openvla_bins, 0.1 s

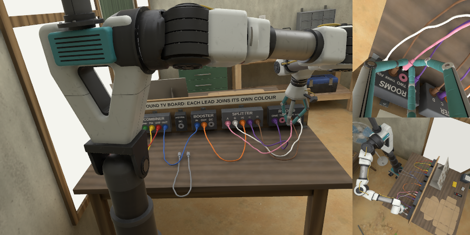R 509 21 1153, 11 78 62, -99 6 9, 10, tips 0 -15 199, 8 6 198, -7 5 198. Base. Camera 616, -11 -91 -40

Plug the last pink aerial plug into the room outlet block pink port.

127 129 133 127 124 126 0 128 128 128 128 128 128 128 128 128 128 128 128
